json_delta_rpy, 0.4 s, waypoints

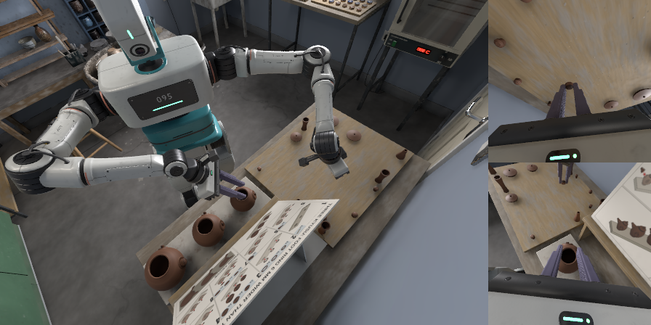R 433 126 149, 18 58 -79, 95 -30 0, 36. L 481 495 83, 2 41 -91, -100 6 1, 19. Base. Camera 766 70 836, -53 13 -84, 37 93 -9

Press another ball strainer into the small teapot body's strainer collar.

{"right": {"position": {"x": 0.0, "y": 0.2, "z": -1.2}}, "left": {"position": {"x": -13.8, "y": -108.3, "z": 23.3}, "rotation": {"roll": -21.9, "pitch": 2.0, "yaw": -1.6}, "grip": 0.00}}
